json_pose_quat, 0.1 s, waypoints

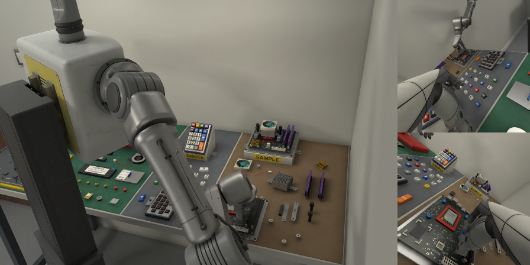R 353 -279 38, 3 3 -100, 88 47 4, 0, tips 18 39 122, 19 62 123, 7 49 68, -11 46 60. L 378 192 133, 0 0 -100, -14 99 0, 104, tips 9 10 133, 25 -112 135, 7 -113 135, -11 -113 131. Base. Camera -307 -903 880, 54 67 -51, 75 -66 -7
{"right": {"position": [0.353, -0.279, 0.038], "rotation": [0.006, 0.514, 0.857, 0.021], "gripper": 0.000, "thumb": [0.018, 0.039, 0.122], "index": [0.019, 0.062, 0.123], "middle": [0.007, 0.049, 0.068], "ring": [-0.011, 0.046, 0.060]}, "left": {"position": [0.378, 0.192, 0.133], "rotation": [0.001, -0.070, 0.998, -0.002], "gripper": 0.104, "thumb": [0.009, 0.010, 0.133], "index": [0.025, -0.112, 0.135], "middle": [0.007, -0.113, 0.135], "ring": [-0.011, -0.113, 0.131]}, "base": [0.000, 0.000, 0.000]}

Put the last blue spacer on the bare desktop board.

{"right": {"position": [0.354, -0.279, 0.021], "rotation": [0.006, 0.514, 0.857, 0.020], "thumb": [0.018, 0.045, 0.119], "index": [0.020, 0.057, 0.120], "middle": [0.007, 0.048, 0.069]}, "left": {"position": [0.379, 0.192, 0.133]}}
